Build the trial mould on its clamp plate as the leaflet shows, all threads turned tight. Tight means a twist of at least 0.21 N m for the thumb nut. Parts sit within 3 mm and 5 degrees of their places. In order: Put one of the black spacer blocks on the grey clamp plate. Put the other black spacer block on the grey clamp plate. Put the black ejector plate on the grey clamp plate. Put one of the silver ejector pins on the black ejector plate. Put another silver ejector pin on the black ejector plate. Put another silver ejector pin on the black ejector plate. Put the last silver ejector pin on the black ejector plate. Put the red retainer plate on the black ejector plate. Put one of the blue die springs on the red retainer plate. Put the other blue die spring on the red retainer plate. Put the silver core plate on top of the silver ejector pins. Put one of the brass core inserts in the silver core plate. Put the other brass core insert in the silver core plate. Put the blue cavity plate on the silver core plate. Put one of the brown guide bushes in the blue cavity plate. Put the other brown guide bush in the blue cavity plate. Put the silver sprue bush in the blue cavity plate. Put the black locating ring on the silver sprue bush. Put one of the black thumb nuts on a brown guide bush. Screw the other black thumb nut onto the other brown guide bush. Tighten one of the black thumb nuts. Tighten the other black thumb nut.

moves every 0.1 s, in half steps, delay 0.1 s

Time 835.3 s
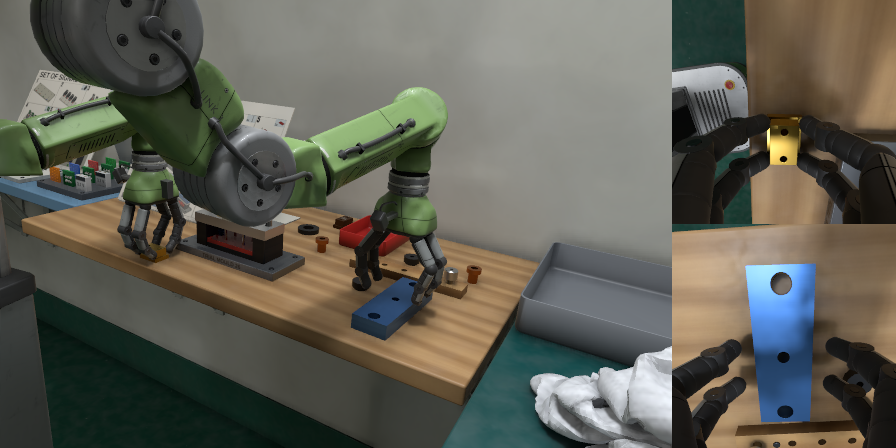C519 R529585433500600500416500555070t519457646i518543647m482543647r482457647e476531378 L421592473500600500550500587024t518521646i518480646m482480646r482520646e379536409

Lt500488496i500516494m500517494r500484494
Lt500486494i500520492m500521491r500480492
Lt500487495m500520492
L498496499r500482493
L500484500
L501462498e503496505
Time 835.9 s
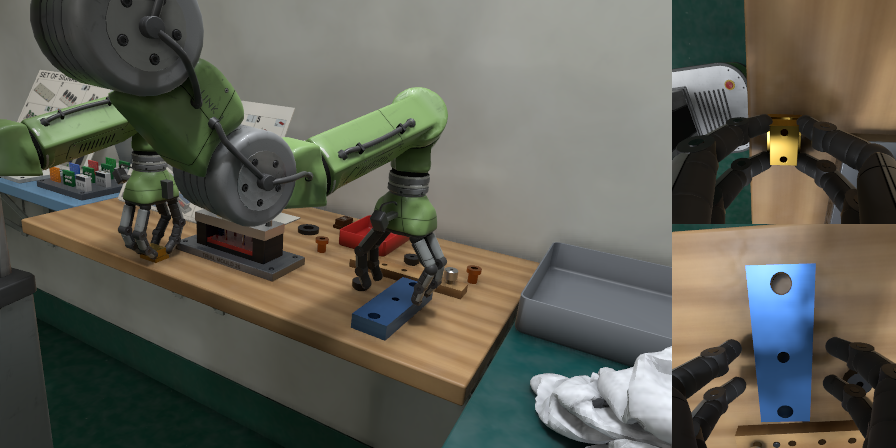C519 R529585433500600500416500555070t519457646i518543647m482543647r482457647e476531378 L421592473500600500550500587019t518517646i518483646m482483646r482517646e379536409

L508446499500498500500e507494511
L516444500500494500500
L522448502500484500500
L524458501500470500500
L524464501500462500500
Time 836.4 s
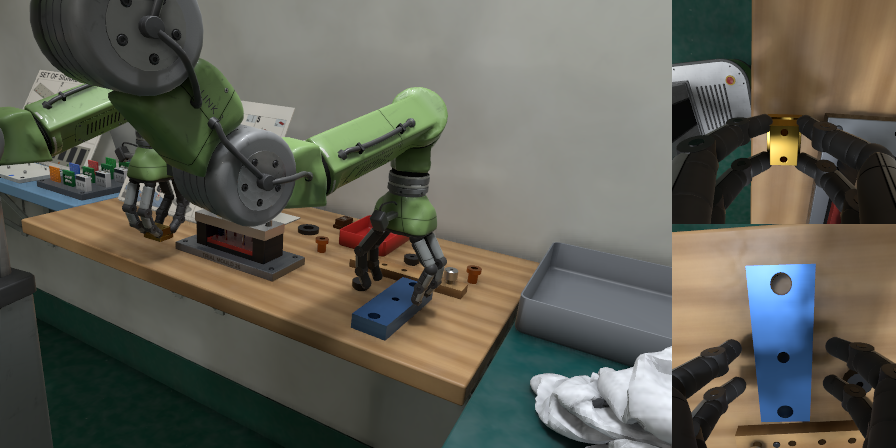C519 R529585433500600500416500555070t519457646i518543647m482543647r482457647e476531378 L424580473500600501545500589019t518517646i518483646m482483646r482517646e380533411

L524466501500460500500
L524466501498460499500
L526468503498460499500
L529468502500460500500
L529468502500460500500
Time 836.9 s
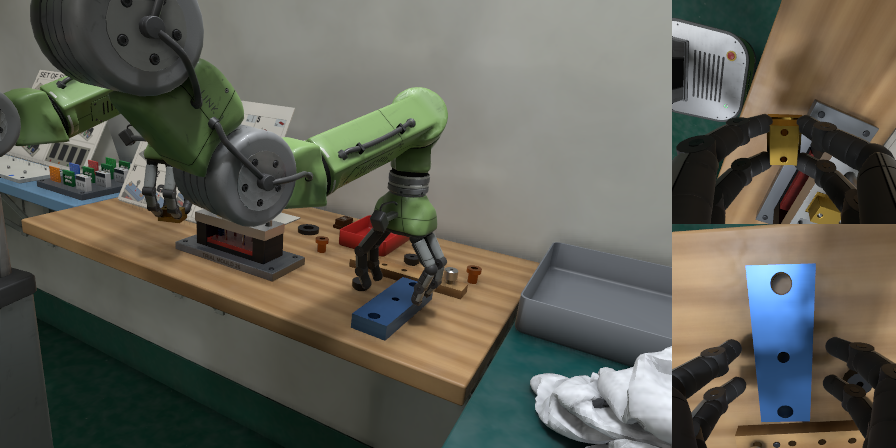C519 R529585433500600500416500555070t519457646i518543647m482543647r482457647e476531378 L431572474500600500512500599019t518517646i518483646m482483646r482517646e384528416

L527468501501460498500
L527468501501460498500
L524470501500464500500
R498498499 L519476502500472500500
L522482502500474500500
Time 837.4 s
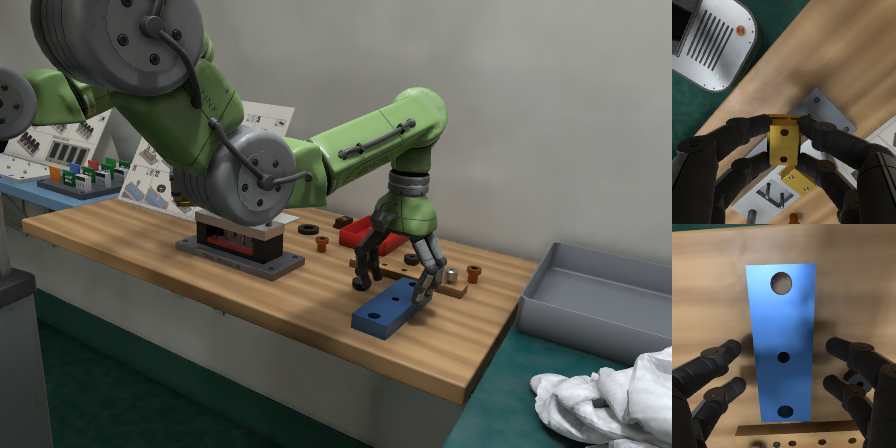C519 R529585433500600500416500555070t519457646i518543647m482543647r482457647e476531378 L438564475500600500477500597019t518517646i518483646m482483646r482517646e388521419

L527486501500468500500
L534488502500464500500
L538488504501462498500
L538490504501462498500
L536490503501462498500
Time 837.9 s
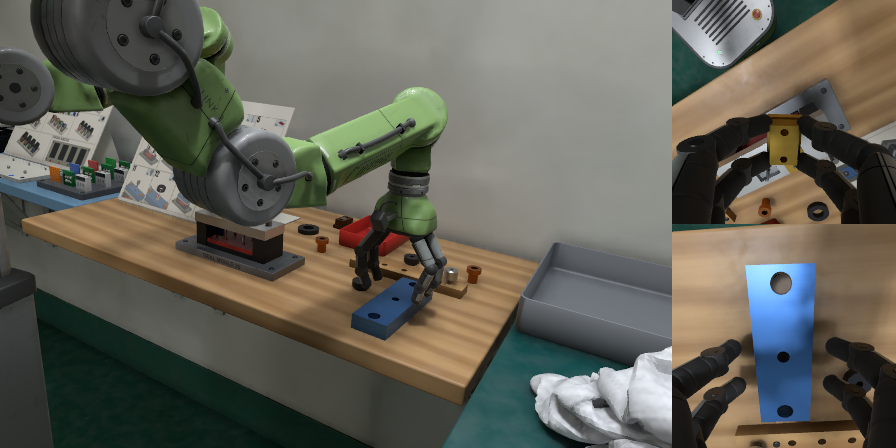C519 R529585433500600500416500555070t519457646i518543647m482543647r482457647e476531378 L446561476499600500451500587019t518517646i518483646m482483646r482517646e393517423

L534492502500466500500
L532494502500468500500
L532494502500468497500
L534496502500464497500
L538500504500466500500
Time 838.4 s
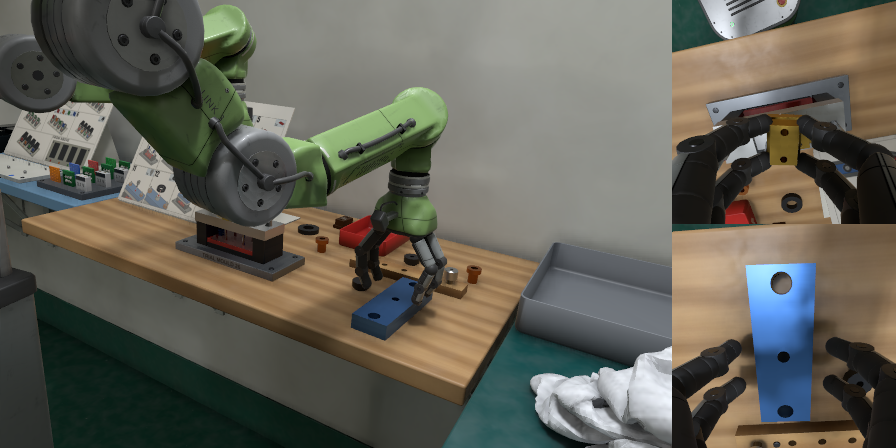C519 R529585433500600500416500555070t519457646i518543647m482543647r482457647e476531378 L455560477499600500426500567019t518517646i518483646m482483646r482517646e399513426

L540508504500474500500
L533520503501486498500
L517534501501494498500
L504534498
L500518497
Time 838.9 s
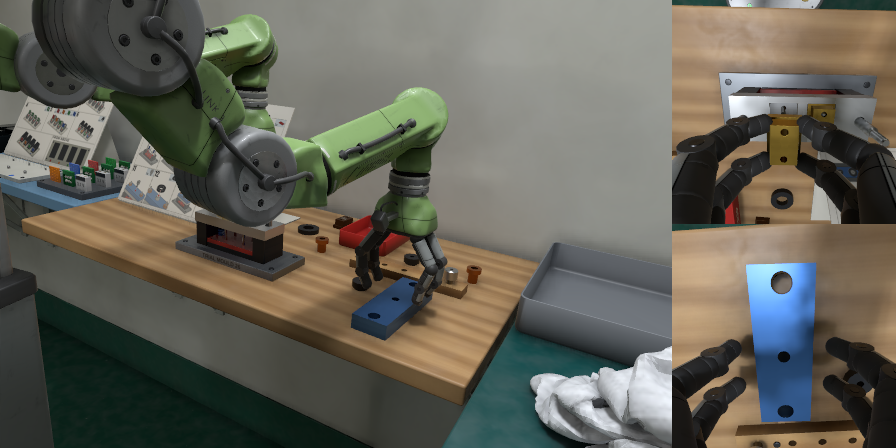C519 R529585433500600500416500555070t519457646i518543647m482543647r482457647e476531378 L464564478499600500414500552019t518517646i518483646m482483646r482517646e405513430

hold
hold
hold
L497500500499500502500
L496506499497498500500
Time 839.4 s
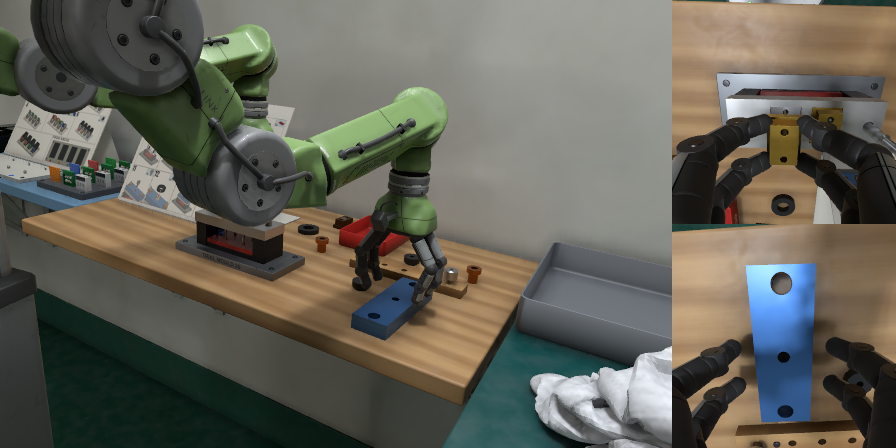C519 R529585433500600500416500555070t519457646i518543647m482543647r482457647e476531378 L464567478500600500414500552019t518517646i518483646m482483646r482517646e405514429

L496510499497498500500
L496514499
L497512500501500496500
L497512498502500491500
Re502498501 L497510498502500491500e488522493
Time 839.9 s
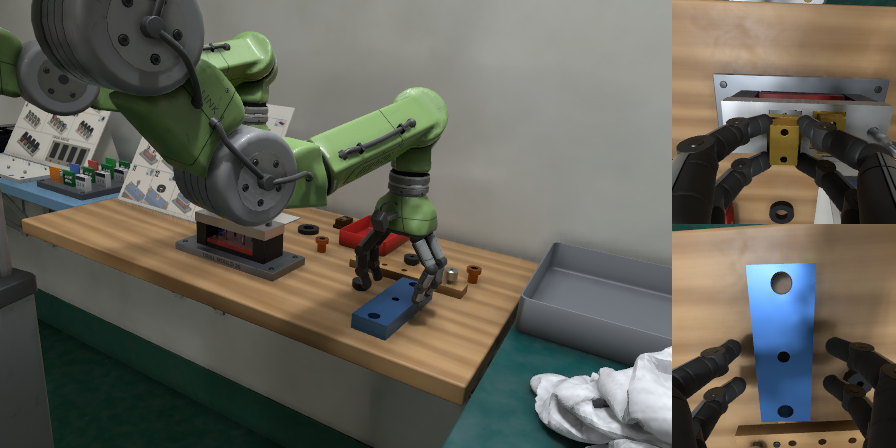C519 R529585433500600500416500555070t519457646i518543647m482543647r482457647e476531378 L464570478500600498414501551019t518517646i518483646m482483646r482517646e405515430

L496506499
L496502499501500498500
L494500498
L492500497
L494500498499500502500
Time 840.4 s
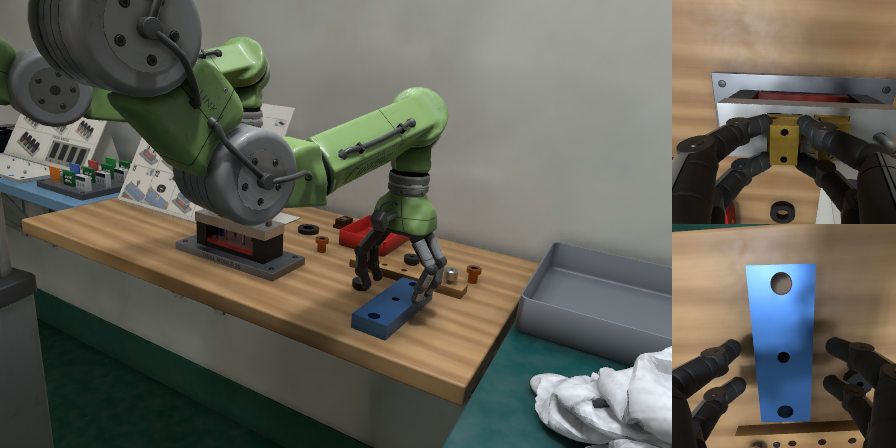C519 R529585433500600500416500555070t519457646i518543647m482543647r482457647e476531378 L463572478504600499414504551019t518517646i518483646m482483646r482517646e403518428

L497502498499500504500
L498504499499500507500
L501506498499500507500
L501506498
L500504500499500502500
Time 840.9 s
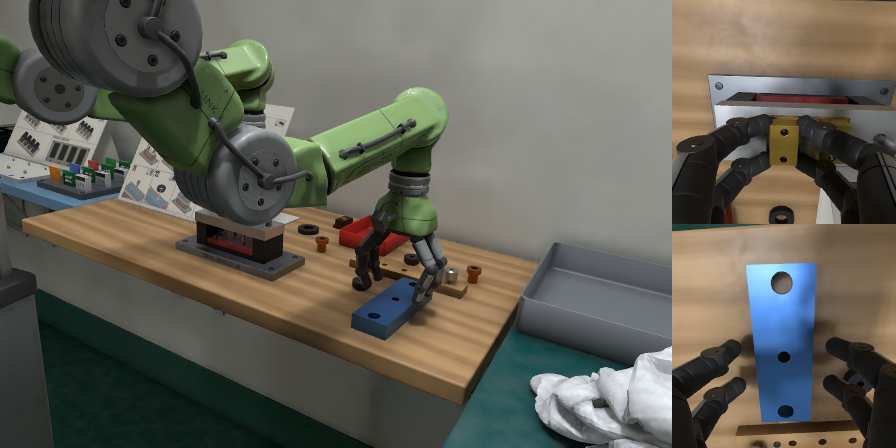C519 R529585433500600500416500555070t519457646i518543647m482543647r482457647e476531378 L464573478500600499414501551019t518517646i518483646m482483646r482517646e404517429

hold
hold
hold
R497516498 Lt500494498i500509497m500510497r500491497
R497532498501498498500 Lt500501500i500501500m500501500r500499500
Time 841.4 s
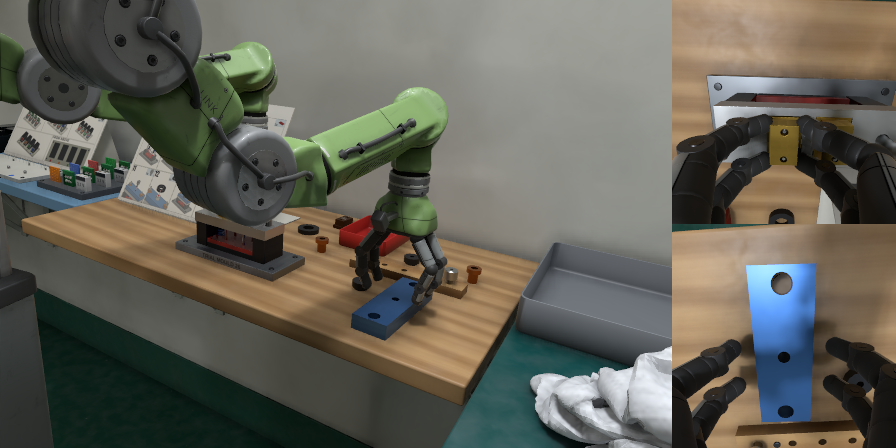C519 R529585433500600500416500555070t519457646i518543647m482543647r482457647e476531378 L464573478499600498414500551019t518517646i518483646m482483646r482517646e405517430

R497540498 Li500499500m500499500r500501500
R497536498 Lt500502500i500499500m500499500r500502500
R497522498 Lt500502500i500498500m500498500r500503500
L498498499
L498480499m500498499r500504500
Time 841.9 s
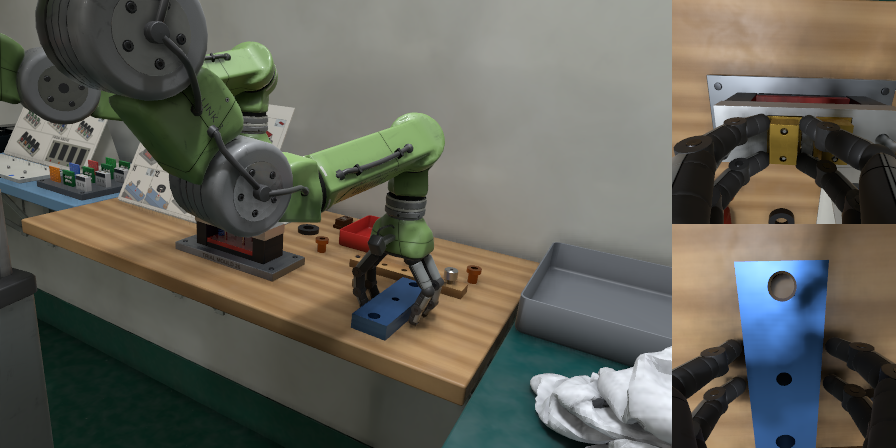C519 R529593433500600500416500554070t519457646i518543647m482543647r482457647e475533377 L464573478499600498414500551024t518520646i518480646m482480647r482518645e405517430

L498460499m500499499
R498498499 L498448499i500499500m500499500
L497450498t500501500i500498500m500499500r500501501
L497466498t500502500r500501501
Lm500499500
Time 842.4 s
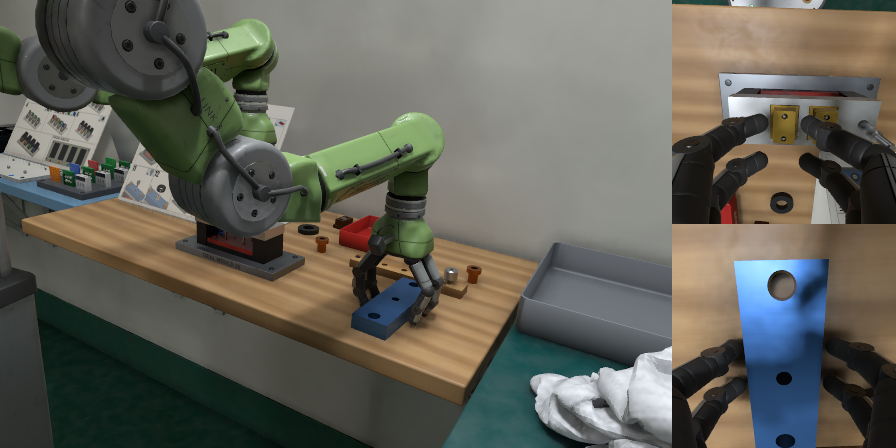C519 R529593433500600500416500554070t519457646i518543647m482543647r482457647e475533377 L464563478499600498414500551027t518521646i518478647m482478646r482522646e405513430

Li500499500r500501500
hold
Rt500503500i500497500m500497500r500503500
Rt500509500i500492500m500492500r500508500
Rt500512500i500488500m500488500r500512500
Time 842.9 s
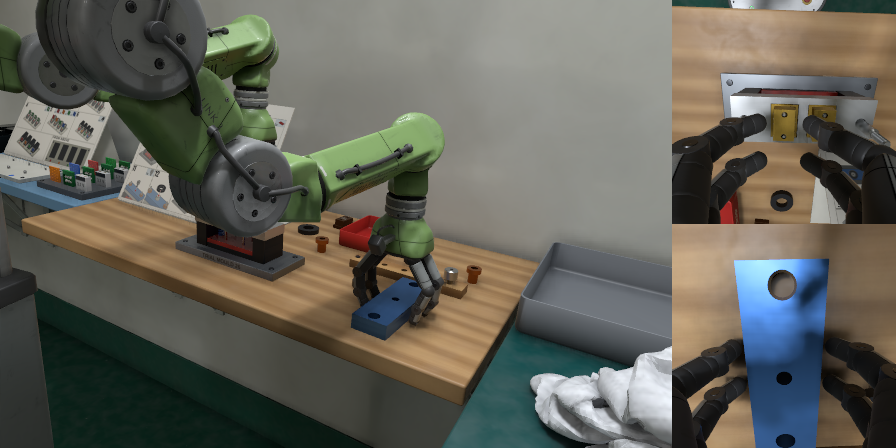C519 R529593433500600500416500554067t519459646i518542647m482542647r482458647e475533377 L464563478499600498414500551030t518523646i518477647m482478646r482523646e406512430

Rt500512500i500488500m500488500r500512500
Rt500502500i500496500m500496500r500504500
Rt500515496i500477494m500477494r500522494
Rt500529490i500459484m500459484r500540484
Rt500536485i500450476m500450476r500549476
Rr500548477 L494496501
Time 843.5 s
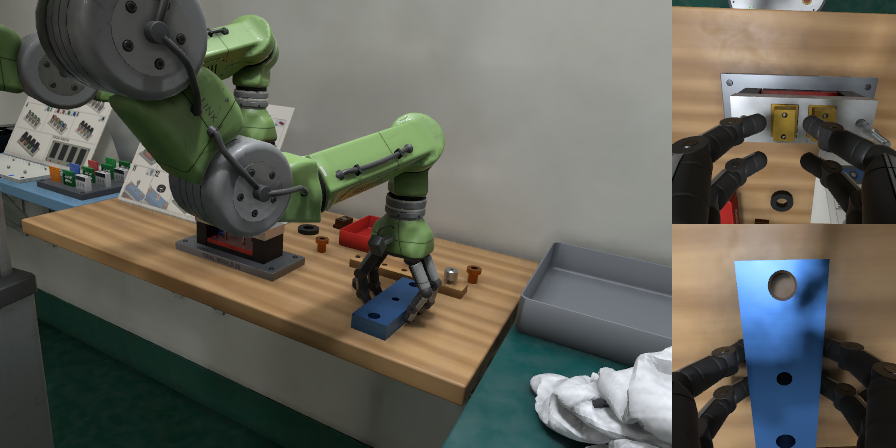C519 R529593433500600500416500554051t519467646i518534646m482534646r482466646e475533377 L464563478499600498414500551030t518523646i518477647m482478646r482523646e406512430

L478490506
Rr500547478 L459482514
R498492499 L444474520500498500500
R497486500 L440472519
R495466503 L452480513
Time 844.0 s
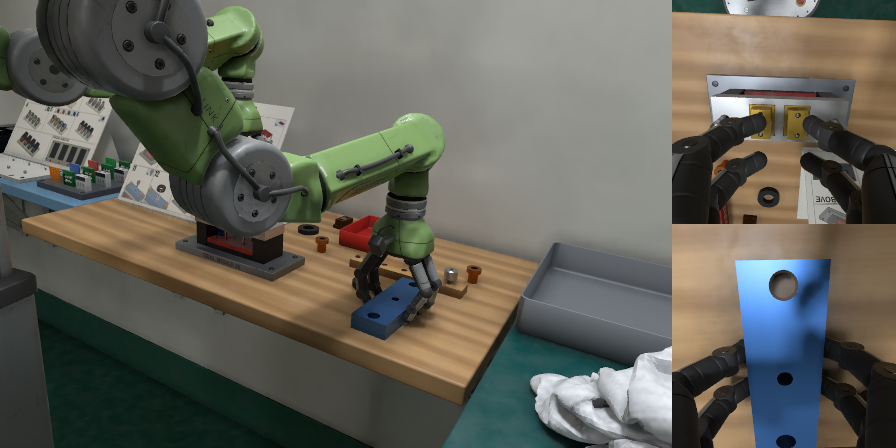C519 R529593432500600500416500554051t519467646i518534646m482534646r482467646e475533377 L456559481499600498414500550030t518523646i518477647m482477646r482523646e402512430

R489448507 L464488510
R475438516500494500500 L462494513502498501500
R457438525500486500500 L448496518
R448442533500472500500 L425496525
R446452534500464500500 L405496530501498498500
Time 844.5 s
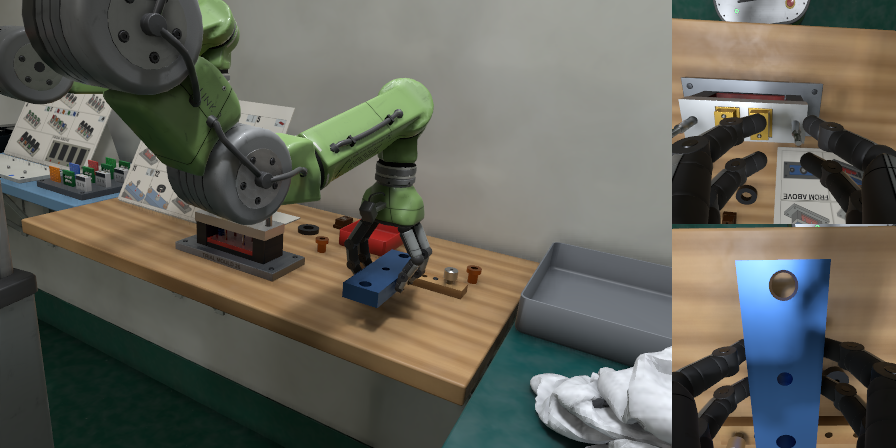C519 R523581437500600500412500548051t519468646i518534646m482534646r482467646e474530377 L444557485499600499413500550030t518523646i518477647m482477646r482523646e396511429

R444458535500460500500 L394498534
R444460535500458500500 L393498536e467512497
R446460536500458500500 L396498535502498501500e473514502
R447462535499458502500 L402498535
R447462535500460503500 L418498527502498501500
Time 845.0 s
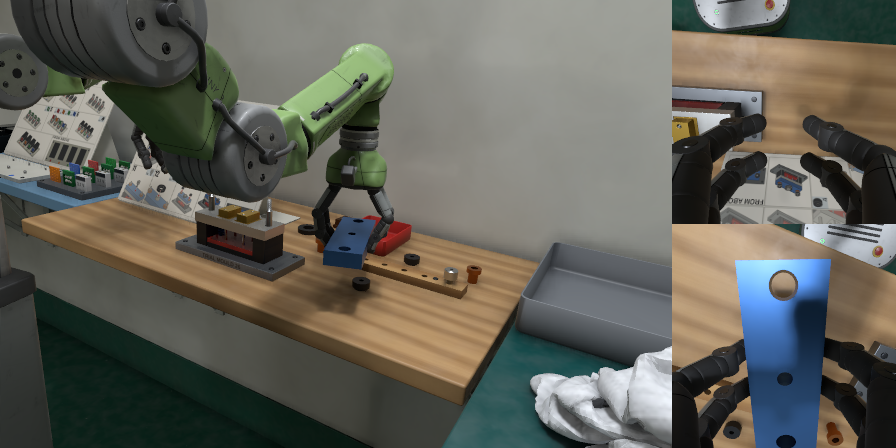C519 R510571446501600500401501514051t519468646i518534646m482534646r482467646e474525379 L418556494500600500412501548030t518523646i518477647m482477646r482523646e387514427

R447460535502460501500 L440498519
R447460535502458501500 L465498508
R446460534500458500500
R446462536500460500500
R446464536502460501500
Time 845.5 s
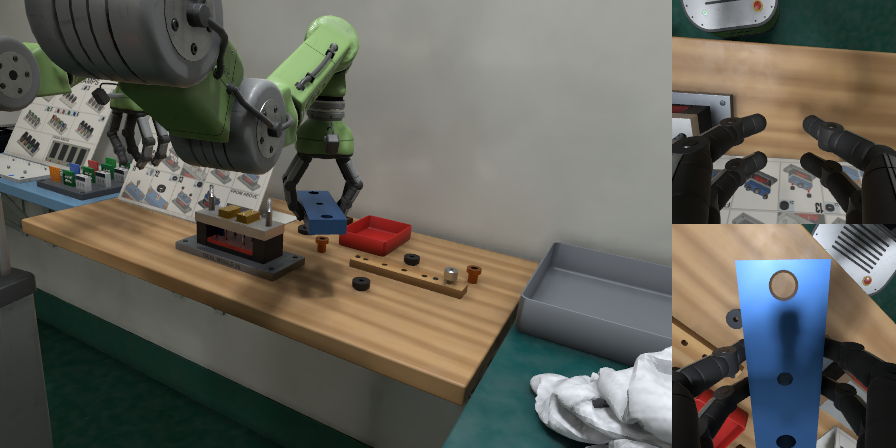C519 R496562455501600500403501477051t519468646i518534646m482534646r482467646e474520384 L407556498500600500412500548030t518523646i518477647m482477646r482523646e384514428

R444468535502460501500
R443470537502458501500
R442474538502458501500
R440478537502458501500
R440480537500460500500
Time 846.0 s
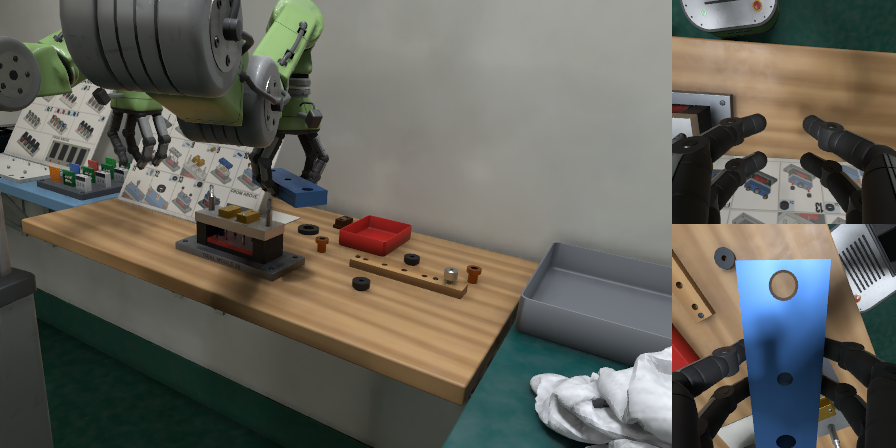C519 R482555466500600500418500443051t519468646i518534646m482534646r482467646e472514391 L407556498500600500412500548030t518523646i518477647m482477646r482523646e384514428

R439482539500460500500
R439484539502460501500
R439488539502460501500
R443496537502468501500
R448506533502478501500
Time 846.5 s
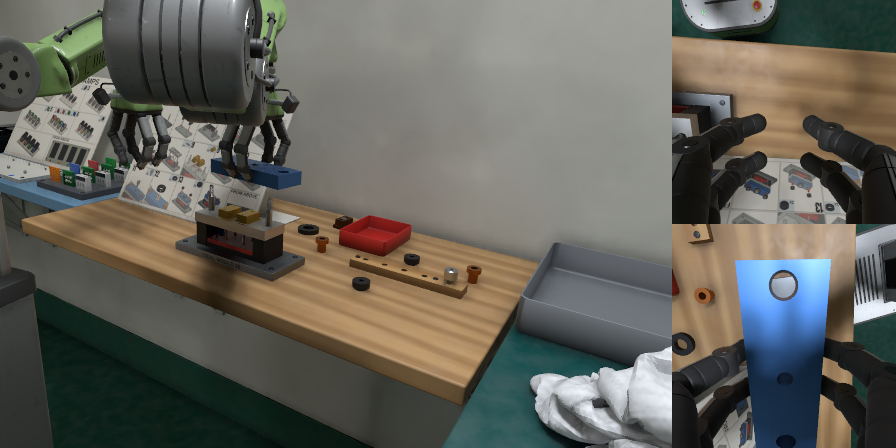C519 R466552476500600500443500418051t519468646i518534646m482534646r482467646e469510401 L407556498500600500412500548030t518523646i518477647m482477646r482523646e384514428

R466524521502488501500
R484534510
R497526500
hold
hold
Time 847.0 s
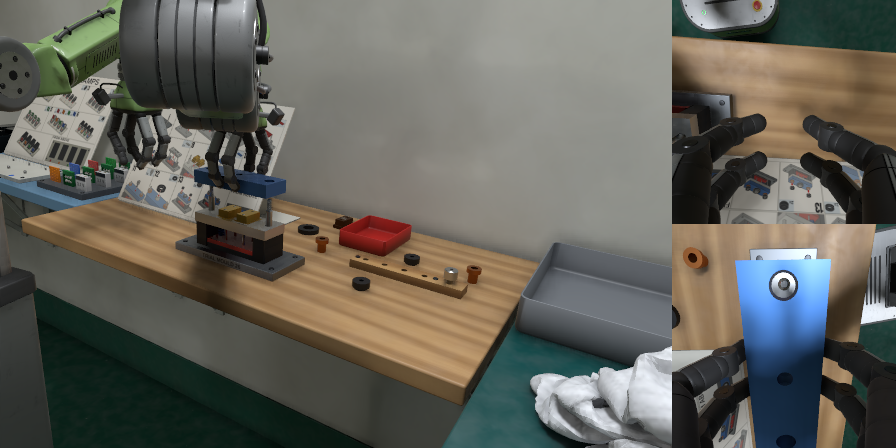C519 R460559481500600500449500414051t519468646i518534646m482534646r482467646e466513406 L407556498500600500412500548030t518523646i518477647m482477646r482523646e384514427

hold
hold
hold
R501496496
hold
R501496496
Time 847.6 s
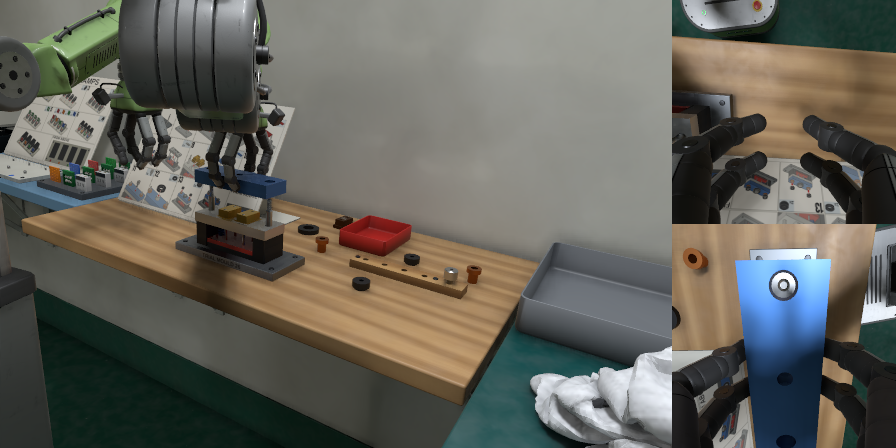C519 R460559480500600500449500414051t519468646i518534646m482534646r482467646e467513405 L407556498500600500412500548030t518523646i518477647m482477646r482523646e384514428

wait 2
R501500498 Lt500496500i500504500m500504500r500496500
R501504498 Lt500492498i500513496m500512497r500488497
R501508498 Lt500499500i500502500m500501500r500499500
R500510497 Lt500495499i500508498m500508498r500492498
R500510497 Lt500486495i500519492m500519492r500480492
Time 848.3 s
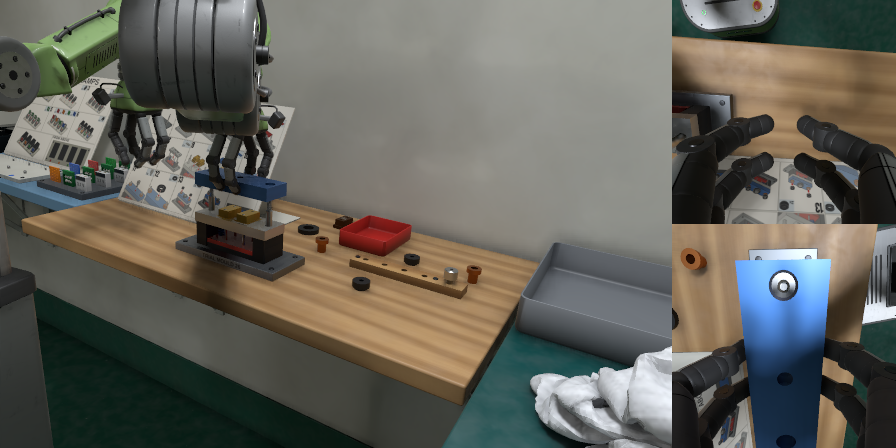C519 R460560480500600500449500414051t519468646i518534646m482534646r482467646e467514405 L407556498500600500412500548017t518517645i518485645m482484645r482516645e384514428

R500512497 L501498496t500498499i500504499m500503499r500496499
R500516497 Lt500505502i500492503m500493503r500507503
R500522497
R500524497
R501522498
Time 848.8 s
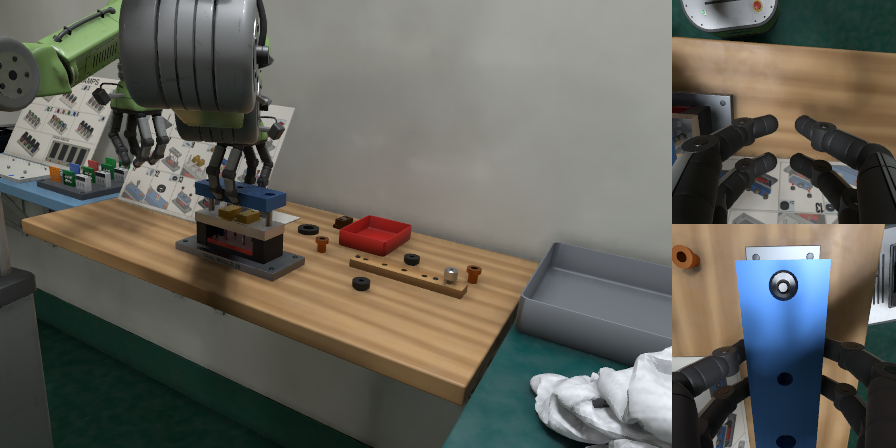C519 R460565480500600500449500414051t519468646i518534646m482534646r482467646e467517404 L407556498500600500412500548017t518518646i518485646m482484646r482516646e384514427

R501518498 Li500499500
R500514497
R500510497
R500512497
R500510497
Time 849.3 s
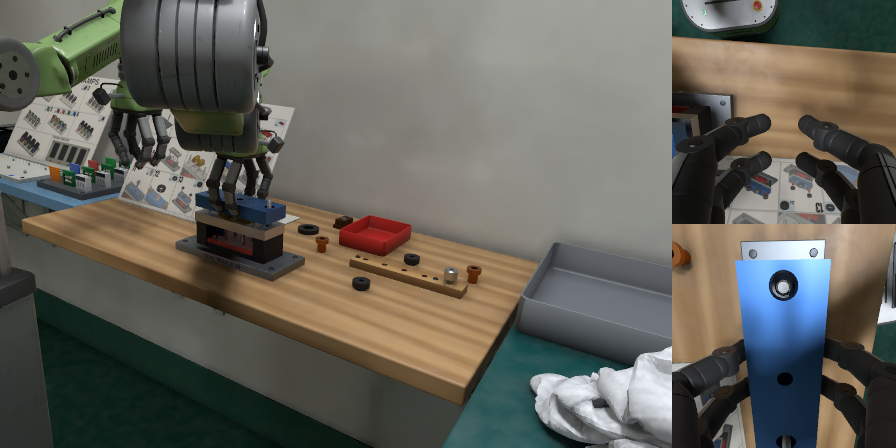C519 R460571480500600500449500414051t519468646i518534646m482534646r482467646e467519404 L407556498500600500412500548022t518519647i518481647m482482647r482519647e384514427

R500510497
hold
R501500498
hold
hold
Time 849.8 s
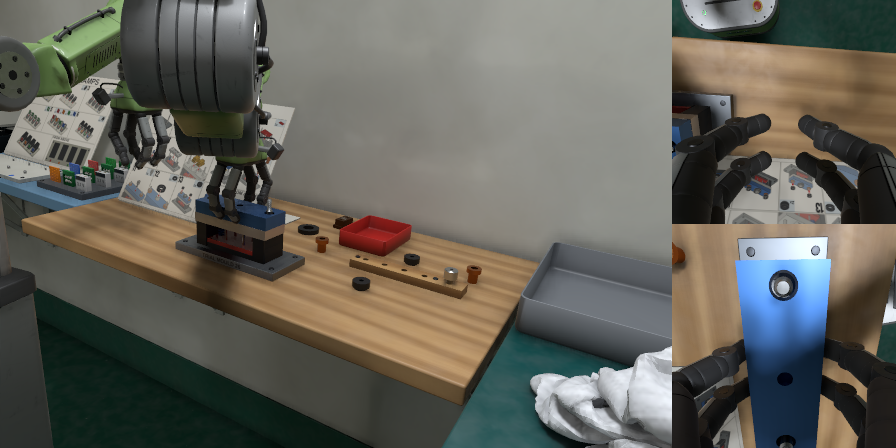C519 R460573480500600500449500414051t519468646i518534646m482534646r482467646e467520404 L407556498500600500412500548022t518519647i518481647m482482647r482519647e384514427

R500500497t500518495i500472492m500473492r500526493
Rt500501500i500499500m500499500r500501500 L501498498
Rt500499500i500501500m500501500r500499500
Rt500499500i500501500m500501500r500499500
Rt500499500i500501500m500501500r500499500
Rt500498500i500502500m500502500r500498500
Rt500495500i500505500m500505500r500495500
Rt500495500m500504500r500495500
Ri500502500r500497500
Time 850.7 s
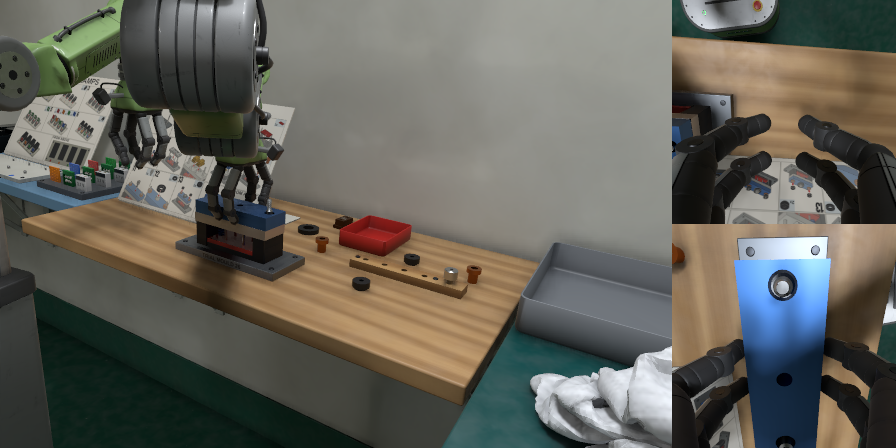C519 R460573480500600500449500414061t519462646i518539646m482539646r482462646e467520404 L407556498500600500412500548022t518519647i518481647m482482647r482519647e384514428

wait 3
R501500498t500506500i500494500m500494500r500506500
Rt500511500i500489500m500489500r500511500
Rt500512500i500488500m500488500r500512500
Rt500502500i500496500m500496500r500504500
Rt500514496i500476494m500476494r500523494
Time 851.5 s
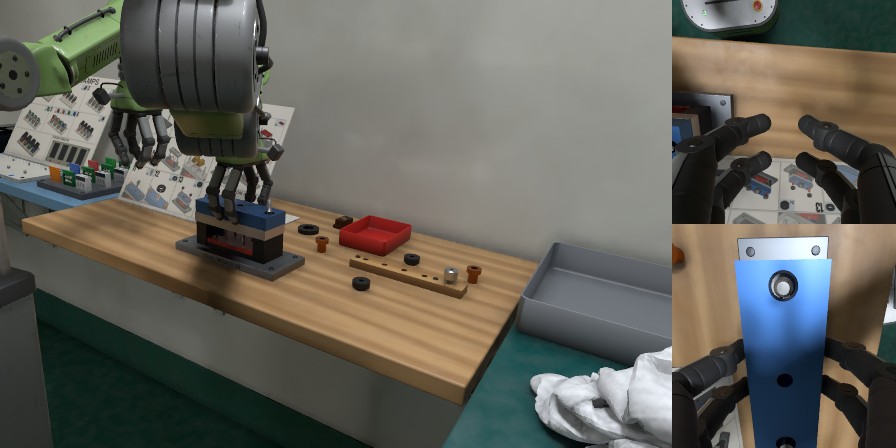C519 R460574480500600500449500414054t519466647i518536647m482536647r482465647e467521404 L407556498500600500412500548022t518519647i518481647m482482647r482519647e384514428

Rt500528490i500458483m500458483r500541483
Rt500535486i500449476m500450476r500550476
Ri500451477r500549477
Rr500548477
Ri500451477
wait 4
R500496497
hold
hold
R500492497
R501490496
R501492498500498500500
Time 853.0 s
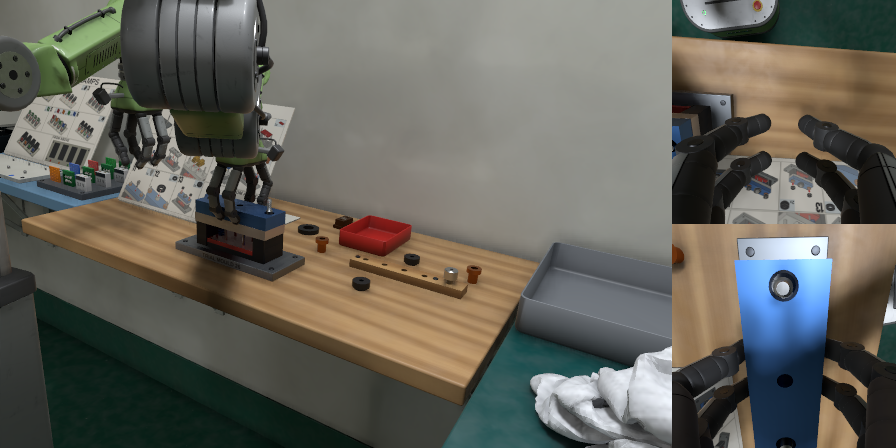C519 R460574480500600500449500414051t519468646i518534646m482534646r482467646e467521404 L408556498500600500412500548022t518519647i518481647m482482647r482519647e384514427

R501496498
R501498498
R500498497
R500498497
hold
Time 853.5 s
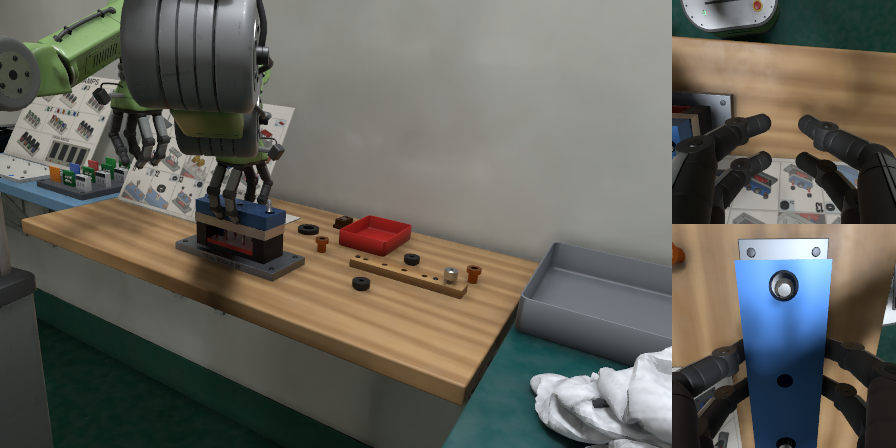C519 R460574480500600500450500414051t519468646i518534646m482534646r482467646e467520404 L407556498500600500412500548022t518519647i518481647m482482647r482519647e384514427

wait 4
R500494497
hold
hold
hold
R498494499
R498492499
hold
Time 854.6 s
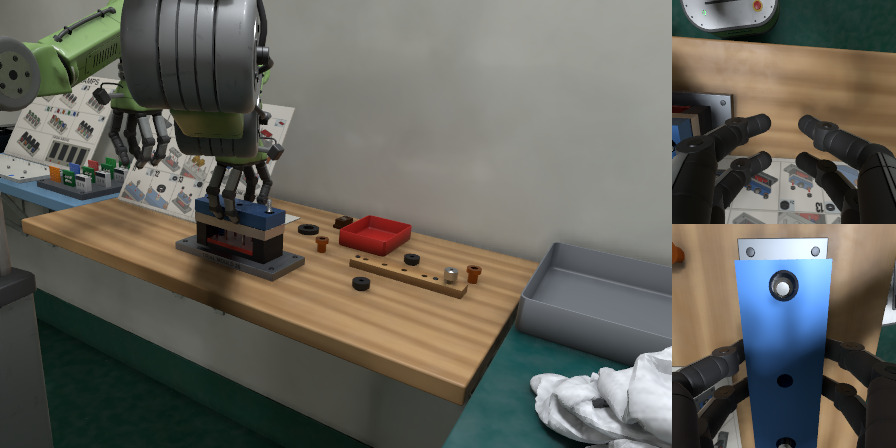C519 R460573480500600500450500414051t519468646i518534646m482534646r482467646e467520404 L407556498500600500412500548022t518519647i518481647m482482647r482519647e384514427

R501496498
R501498498
R501498498
R500498497
hold
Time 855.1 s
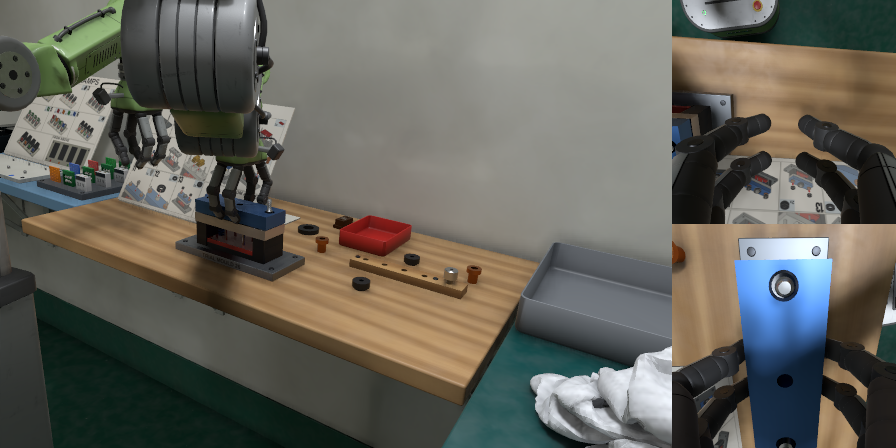C519 R460573480500600500450500414051t519468646i518534646m482534646r482467646e467520404 L407556498500600500412500548022t518519647i518481647m482482647r482519647e384514427

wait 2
Rt500518495i500472492m500473492r500527492
Rt500501500i500499500m500499500r500501500
Rt500499500i500501500m500501500r500499500
Rt500499500i500501500m500501500r500499500
Rt500498500i500501500m500501500r500499500
Rt500498500i500501500m500501500r500498500
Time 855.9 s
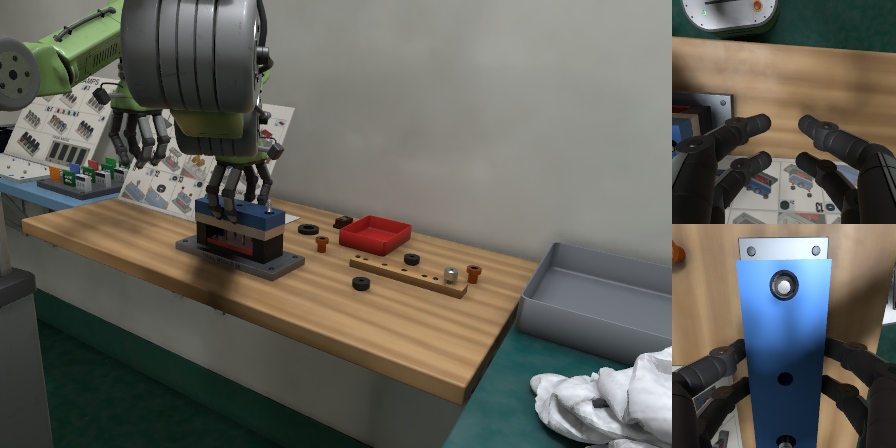C519 R460573480500600500450500414056t519465646i518537646m482537646r482465646e467520404 L407556498500600500412500548022t518519647i518481647m482482647r482519647e384514427

Rt500495500i500504500m500504500r500495500
Rr500495500
Ri500502500m500503500
Rt499499501m500501500
hold
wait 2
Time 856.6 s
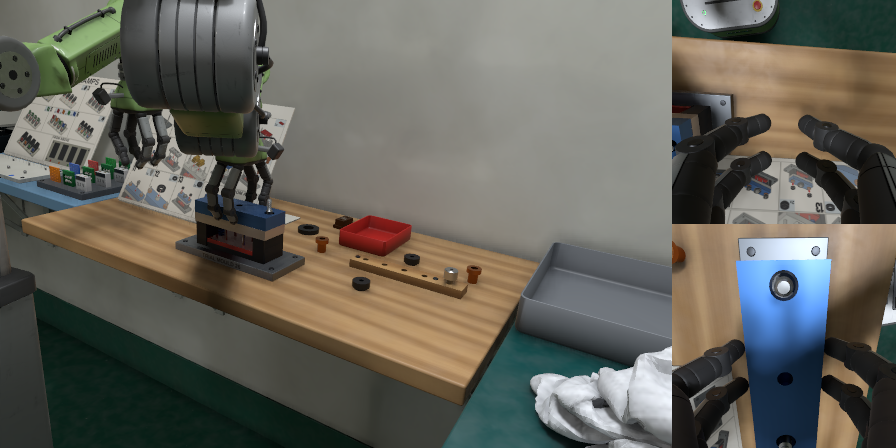C519 R460573480500600500450500414064t518460647i518540646m482540646r482459646e467520404 L407556498500600500412500548022t518519647i518481647m482482647r482519647e384514428

hold
R501500498
R501502498
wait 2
R500498497
Rt500503500i500497500m500497500r500503500
Rt500508500i500492500m500492500r500508500
Rt500512500i500488500m500488500r500512500
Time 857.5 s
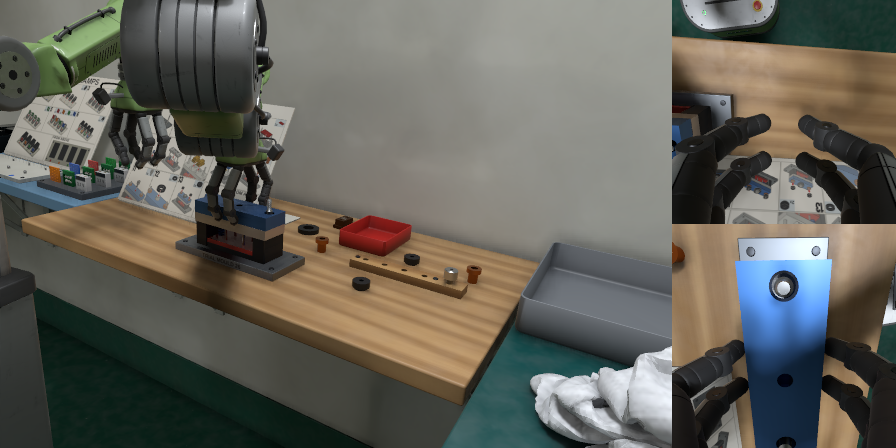C519 R460574480500600500450500414062t518461647i518539646m482539646r482460646e467520404 L407556498500600500412500548022t518519647i518481647m482482647r482519647e384514428

Rt500507500i500493500m500493500r500508500
Rt500509498i500486498m500486498r500513498
Rt500523493i500466489m500466489r500532490
Rt500535485i500450476m500450476r500548477
Rt500536485i500450476m500450476r500548477
Rt500535485
Rr500547478
hold
hold
R500494497
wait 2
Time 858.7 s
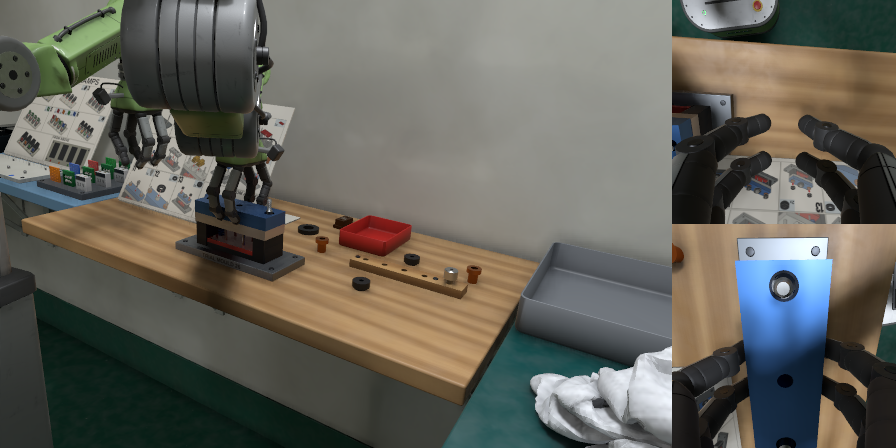C519 R460574480500600500450500414051t518468646i518535646m482534646r482467646e467520404 L407556498500600500412500548022t518519647i518481647m482482647r482519647e384514427

hold
R500496500
R500498500
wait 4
R500496497
hold
hold
R501494496
R501492496
hold
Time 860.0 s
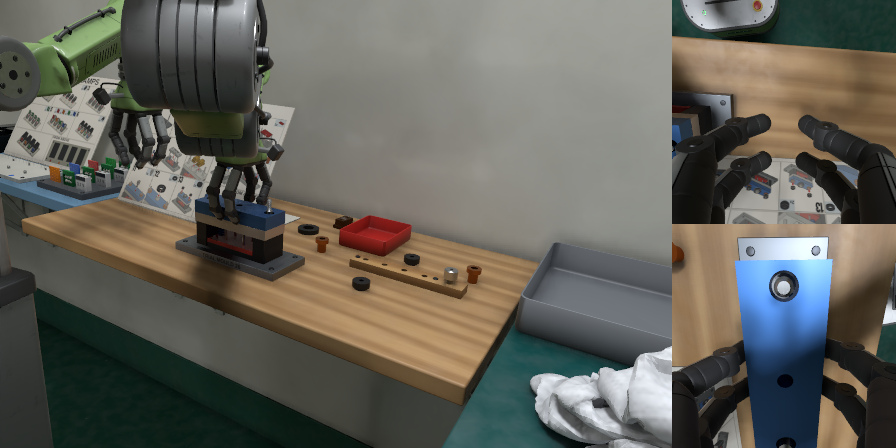C519 R460574480500600500450500414051t518468646i518535646m482534646r482467646e467520404 L407556498500600500412500548022t518519647i518481647m482482647r482519647e384514427

hold
R500498497
hold
hold
R500496500
hold
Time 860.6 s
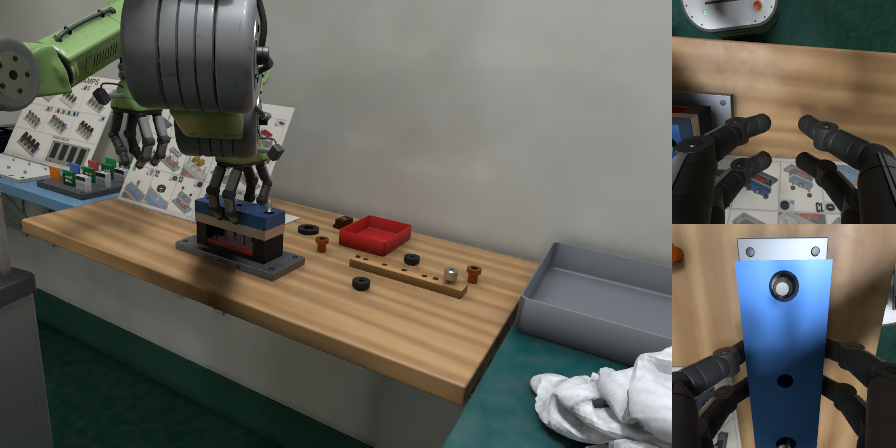C519 R460574480500600500450500414051t518468646i518535646m482534646r482467646e467521404 L407556498500600500412500548022t518519647i518481647m482482647r482519647e384514427

hold
R500494497
R500492497
hold
R501496498
R501498498
